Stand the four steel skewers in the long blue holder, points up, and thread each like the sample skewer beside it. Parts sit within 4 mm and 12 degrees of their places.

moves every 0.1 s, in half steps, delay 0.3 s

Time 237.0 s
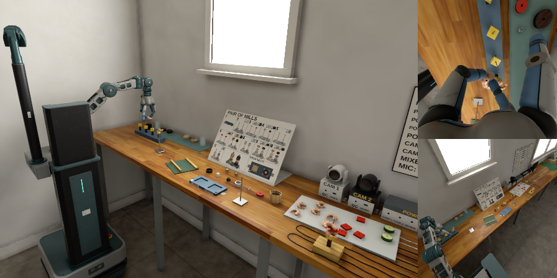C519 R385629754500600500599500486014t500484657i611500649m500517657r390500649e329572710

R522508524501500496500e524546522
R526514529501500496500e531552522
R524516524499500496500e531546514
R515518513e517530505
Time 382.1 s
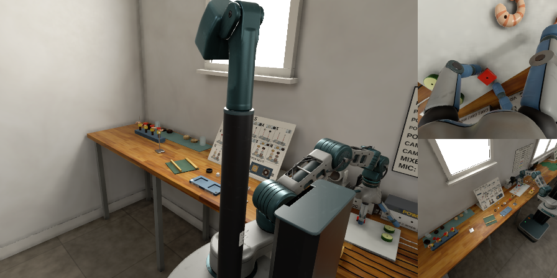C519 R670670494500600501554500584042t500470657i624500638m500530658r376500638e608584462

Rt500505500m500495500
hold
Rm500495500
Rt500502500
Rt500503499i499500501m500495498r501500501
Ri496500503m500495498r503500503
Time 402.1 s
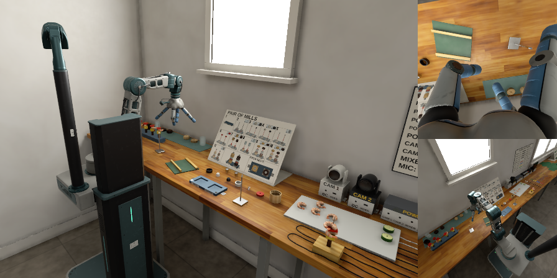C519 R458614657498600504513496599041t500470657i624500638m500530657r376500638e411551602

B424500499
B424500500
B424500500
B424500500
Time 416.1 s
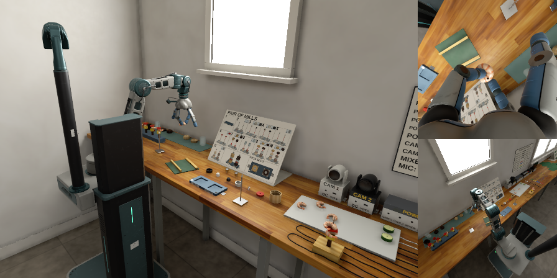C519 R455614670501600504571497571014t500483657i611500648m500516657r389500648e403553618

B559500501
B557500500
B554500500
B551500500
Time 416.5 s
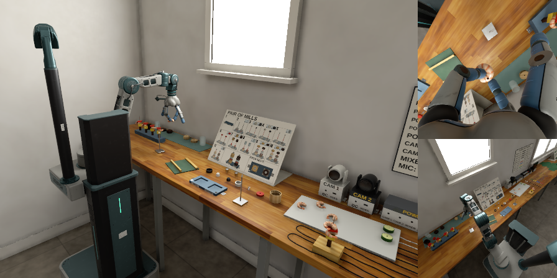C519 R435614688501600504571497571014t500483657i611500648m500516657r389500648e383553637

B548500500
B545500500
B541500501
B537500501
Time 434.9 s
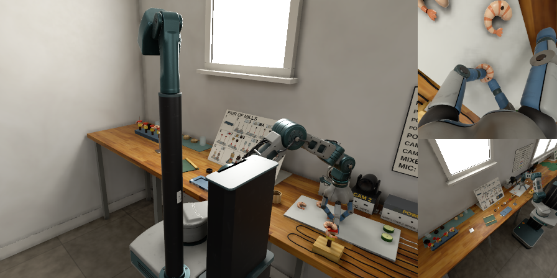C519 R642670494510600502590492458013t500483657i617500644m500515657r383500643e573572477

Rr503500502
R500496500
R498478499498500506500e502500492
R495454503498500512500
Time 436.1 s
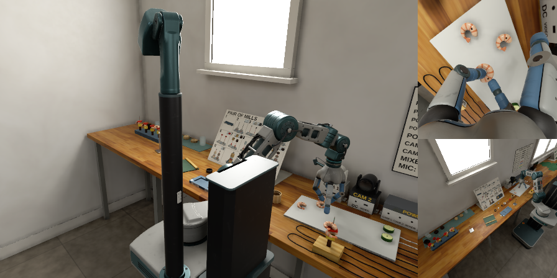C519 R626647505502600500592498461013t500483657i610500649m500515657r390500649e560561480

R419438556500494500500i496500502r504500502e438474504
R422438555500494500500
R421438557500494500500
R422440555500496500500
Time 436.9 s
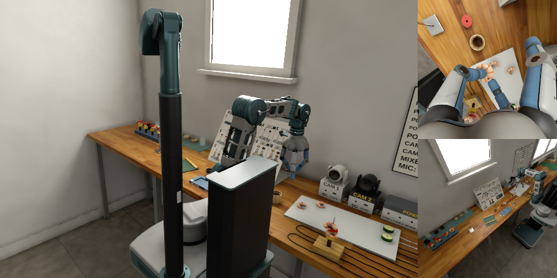C519 R595623527504600501595496468013t500483657i603500653m500515657r397500653e534551484

R473478519500498500500t500502499i501500500m500495498r499500499
R484486512t500502500i504500498m500497499r496500498
R492494506i506500497r494500497
Rt500502499i506500497r494500497
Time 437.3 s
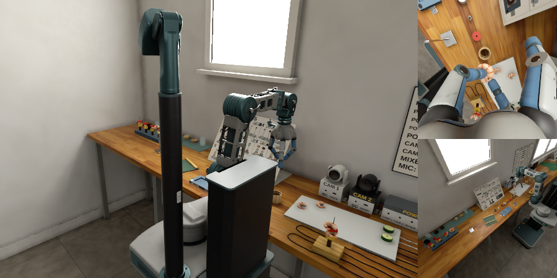C519 R585615534505600501595496470013t500483657i603500653m500515657r397500653e528550485

Rm500496498r496500497
hold
Rt500503499i502500498m500495498r498500499
hold
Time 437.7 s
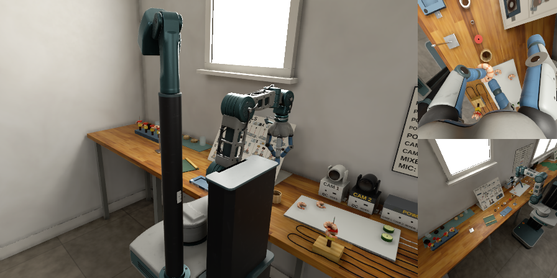C519 R584614535505600501595496470014t500483657i610500650m500516657r391500650e528550485

B503500500
B508500500
B513500500
B517500500
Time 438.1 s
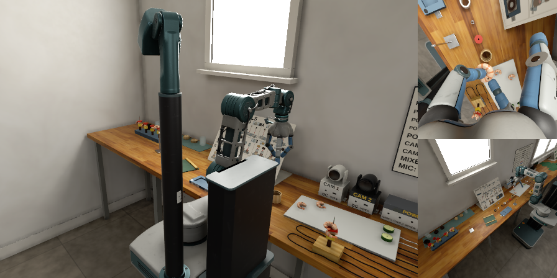C519 R584614535505600501595496470013t500483657i611500648m500515657r389500648e527550486

B521500500
B525500500
B529500501
B533500501
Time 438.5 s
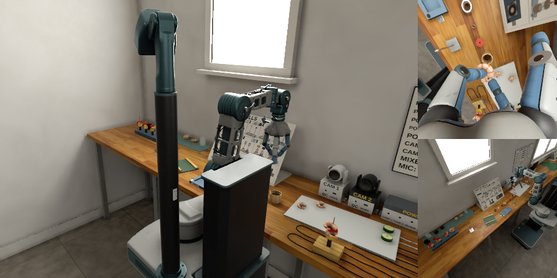C519 R580614539505600501595496470013t500483657i612500648m500515657r389500648e522550491

B536500501
B540500501
B544500501
B548500501
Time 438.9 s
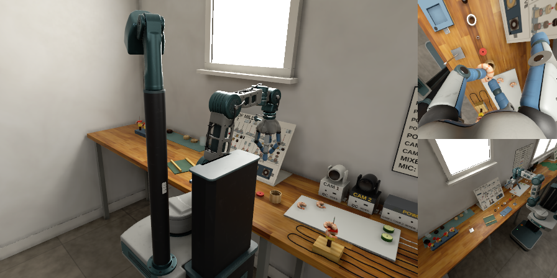C519 R570614549505600501595496470013t500483657i612500648m500515657r389500649e512550500

B551500501
B554500501
B556500501
B559500501
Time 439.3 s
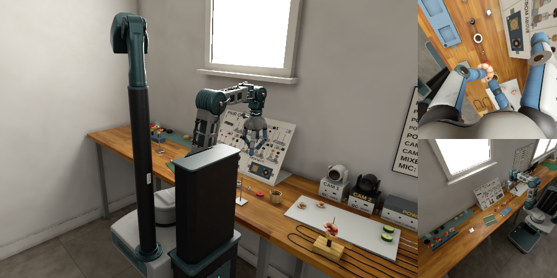C519 R554614565505600501596496471013t500483657i612500648m500515657r389500649e498550515

B562500501
B565500501
B567500502
B568500502
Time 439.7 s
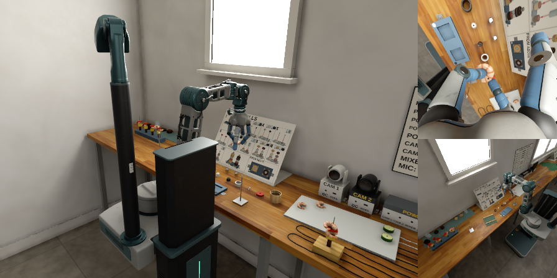C519 R538614580505600502596496471013t500483657i612500648m500515657r389500649e479550533

B570500502
B572500501
B573500501
B574500501
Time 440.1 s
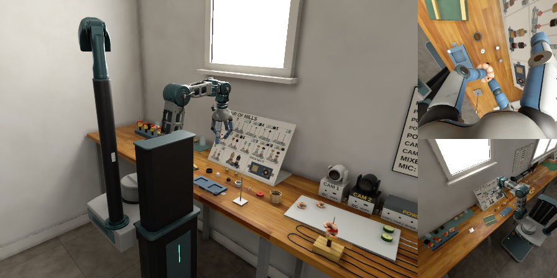C519 R516614601505600501596496471013t500483657i612500648m500515657r389500649e458550554

B575500502
B575500502
B575500502
B576500502
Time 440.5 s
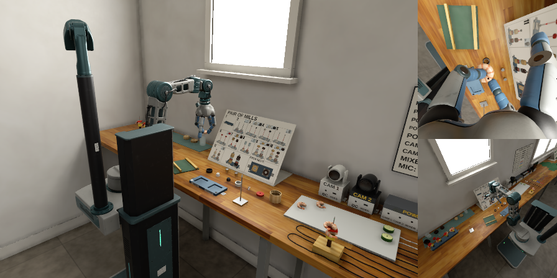C519 R493614624505600502596496472013t500483657i612500648m500515657r389500649e434550576

B576500501
B575500501
B574500501
B573500502
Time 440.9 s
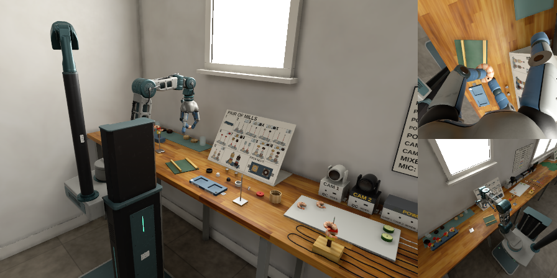C519 R468614647505600502596496472013t500483657i612500648m500515657r389500649e410550599

B572500502
B571501502
B570500501
B568500500
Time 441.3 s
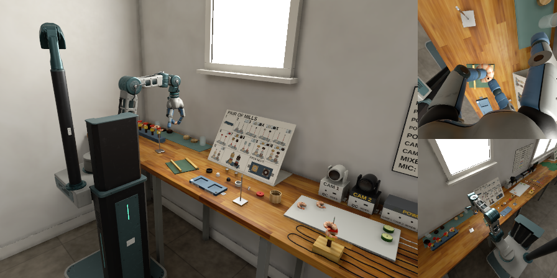C519 R444614669505600502596496472013t500483657i612500648m500515657r389500649e386550621

B565500500
B562500502
B560500501
B558500501
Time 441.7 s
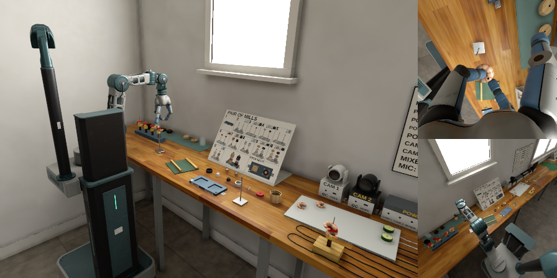C519 R419614693505600502596496473013t500483657i612500648m500515657r389500649e365550642

B555500501
B552500501
B549500501
B546500501
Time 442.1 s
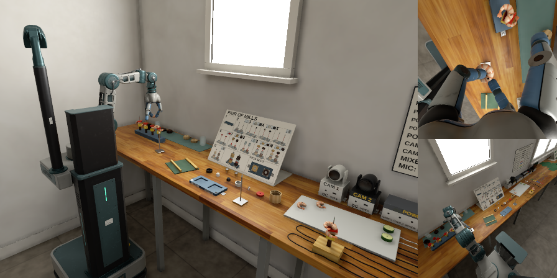C519 R403614708505600502596496473013t500483657i612500648m500515657r389500649e346550659

B542500501
B538500501
B534500500
B530500500
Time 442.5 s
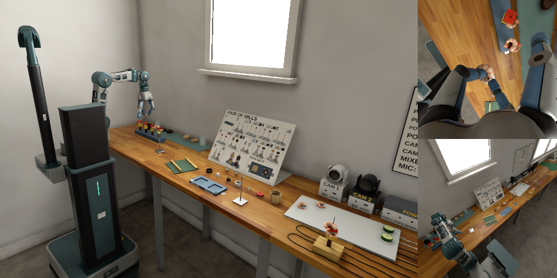C519 R385614724505600502596496473013t500483657i612500648m500515657r389500649e331550673

B527500500
B523500501
B518500501
B514500500
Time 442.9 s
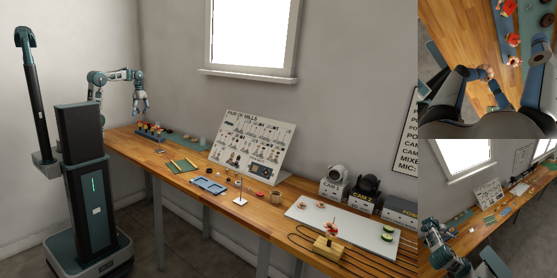C519 R375614734505600502596496474013t500483657i612500648m500515657r389500649e321550682

B510500500
B506500500
hold
hold
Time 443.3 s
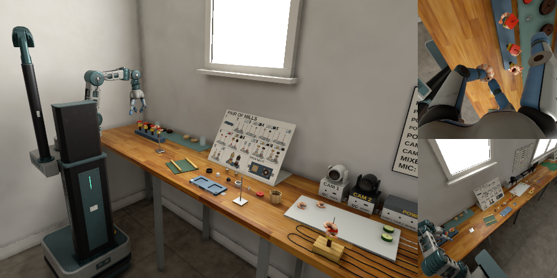C519 R370614738505600502596496474013t500483657i612500648m500515657r389500649e316550687

hold
hold
R512510510499500504500
R523522520498500506500
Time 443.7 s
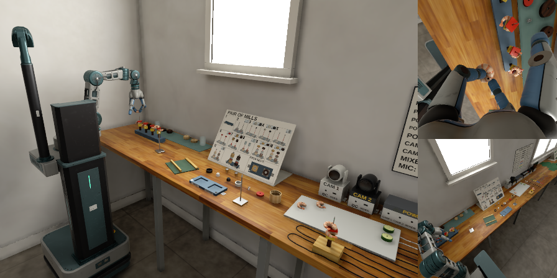C519 R370614739505600502596496474013t500483657i612500648m500515657r389500649e315550687

R538536533498496508500
R544542539498490506500
R546542540499488502500
R542540538500488500500
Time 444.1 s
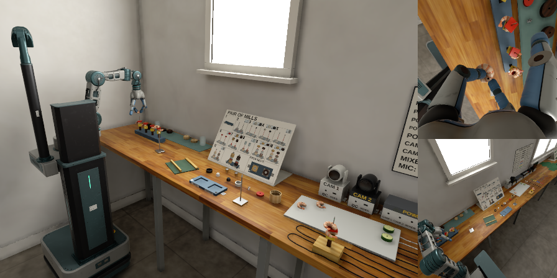C519 R373617741502600500597498474013t500483657i612500648m500515657r389500649e322552692

R532532531503490499500i499500501m500494497
R524524522503490499500i498500502r501500500
R519516514t500504498i496500503m500493496r502500501
R512510510500496500500t500503499i497500502m500496498r502500501
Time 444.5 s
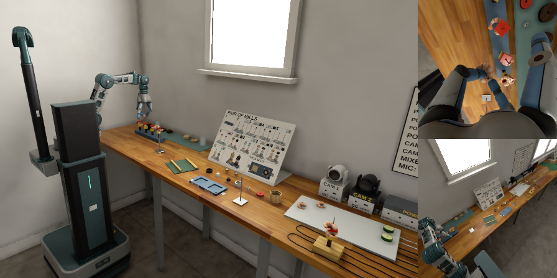C519 R382626749499600499598500482013t500483657i612500648m500515657r389500649e331558700

R506506506i499500500
Ri501500499r499500500
Ri502500498r499500499
hold
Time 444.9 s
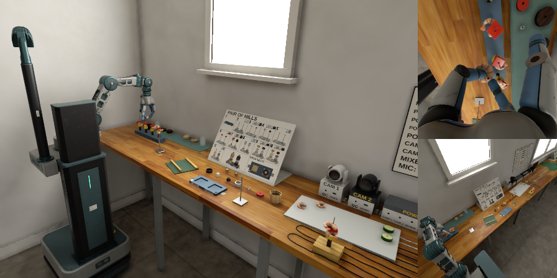C519 R385629752499600500599500486013t500483657i608500650m500515657r391500649e334560703

hold
hold
hold
R497498501
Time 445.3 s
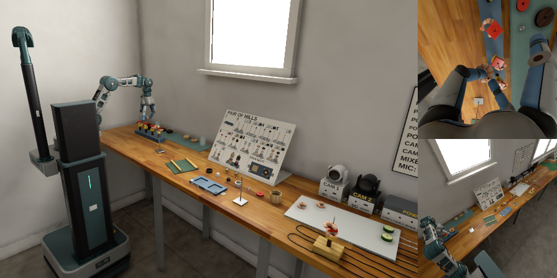C519 R385629753500600500599500486013t500483657i610500648m500515657r390500649e334560703

hold
hold
hold
hold
Re507500490
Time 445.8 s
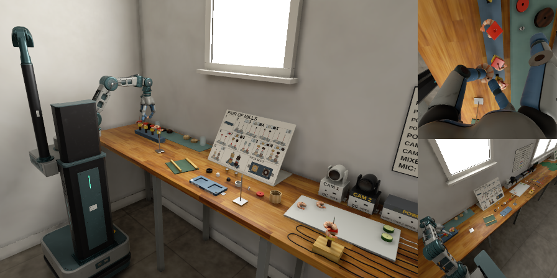C519 R385629753500600500599500486013t500483657i610500648m500515657r390500648e333560703

Re513502485
Re516504484
Re516504484
R501500503e517508486
R513504512503500505500
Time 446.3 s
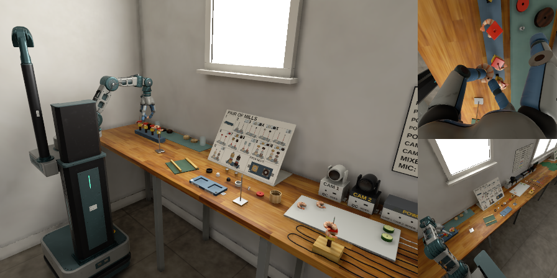C519 R385629753500600500599500486013t500483657i610500648m500515657r390500648e336561701

R524508524504500508500
R528516525504500508500
R522522517505500506500e523536539
R513522506m500495498e511524524
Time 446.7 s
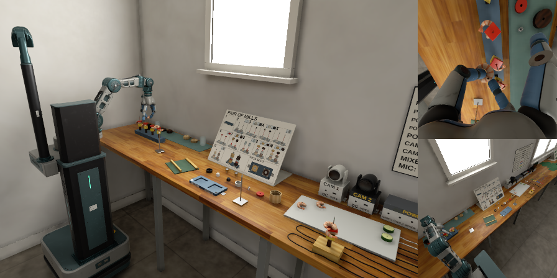C519 R388630756497600501599503486013t500483657i610500648m500515657r390500648e341565701

R503520503501500503500i500500501m500496499e506510506
R502524501501500503500e493496502
R500534500m500496498
R497540503i500500499r499500500
